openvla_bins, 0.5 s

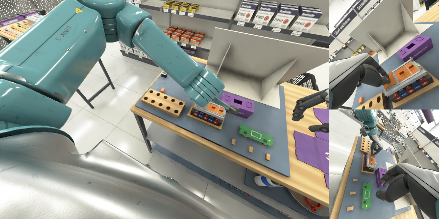R 375 32 305, 0 57 82, -45 -73 51, 22, tips 15 28 124, 23 65 125, 6 65 125. L 162 -37 476, 10 48 87, -38 83 -42, 0, tips 15 -41 125, 16 -54 126, 7 -45 66. Base. Camera 478, 0 -57 -82

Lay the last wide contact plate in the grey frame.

128 128 128 128 128 128 58 128 128 128 128 128 128 128 128 128 128 130 130 128 130 128 0 128 128 128 128 128 128 128 128 128 128 128 128
